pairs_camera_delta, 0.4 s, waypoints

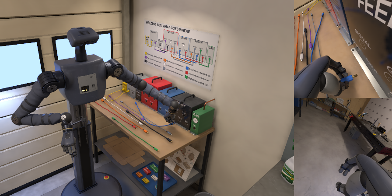R -440 336 1453, 16 91 38, 15 36 -92, 23, tips 15 28 124, 24 66 125, 6 66 125, -10 40 66, -21 39 59. L 216 209 2015, 31 88 37, 63 11 -77, 9, tips 15 -36 124, 24 -59 125, 7 -61 125, -10 -43 56, -22 -42 51. Base. Camera 1938, 3 -90 -44

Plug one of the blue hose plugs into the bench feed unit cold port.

R: position x=+0 y=+0 z=+0 grip=+1 thumb thumb_x=+0 thumb_y=-1 thumb_z=+0 index index_x=+0 index_y=+0 index_z=+0 middle middle_x=+0 middle_y=+0 middle_z=+0 little little_x=+0 little_y=+0 little_z=-1 | L: position x=+29 y=-13 z=+18 rotation rx=+1.9 ry=-3.1 rz=-3.7 grip=-9 thumb thumb_x=+4 thumb_y=-19 thumb_z=-7 index index_x=-2 index_y=+9 index_z=-3 middle middle_x=-1 middle_y=+12 middle_z=-6 ring ring_x=+0 ring_y=+0 ring_z=+0 little little_x=+0 little_y=+0 little_z=+0 | base forward=+0 left=+0 turn_left=+0.0
